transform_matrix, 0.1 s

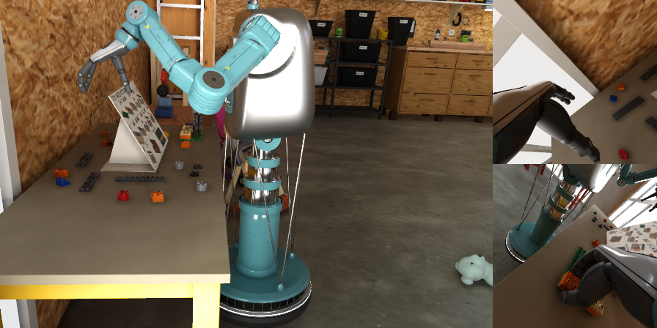R 256 -473 745, -2 1 -100, 3 100 1, 38, tips 15 20 124, 21 73 125, 4 73 125. L 501 328 1041, 0 0 -100, -100 -8 0, 96, tips 15 12 123, 21 -106 124, 4 -106 125. Base. Camera 222 1543 1223, -10 -95 -31, -100 9 5
right matrix: -0.999 0.028 -0.020 0.256 0.028 1.000 0.012 -0.473 0.021 0.011 -1.000 0.745; gripper: 0.038; thumb: 0.015 0.020 0.124; index: 0.021 0.073 0.125; middle: 0.004 0.073 0.125
left matrix: 0.081 -0.997 0.003 0.501 -0.997 -0.081 0.003 0.328 -0.003 -0.003 -1.000 1.041; gripper: 0.096; thumb: 0.015 0.012 0.123; index: 0.021 -0.106 0.124; middle: 0.004 -0.106 0.125
base: 0.000 0.000 0.000

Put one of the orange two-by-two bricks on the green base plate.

right matrix: -0.999 0.028 -0.020 0.256 0.028 1.000 0.011 -0.473 0.020 0.011 -1.000 0.756; gripper: 0.042; thumb: 0.015 0.019 0.124; index: 0.022 0.075 0.125; middle: 0.004 0.074 0.126
left matrix: 0.081 -0.997 0.002 0.501 -0.997 -0.081 0.003 0.328 -0.003 -0.003 -1.000 1.041
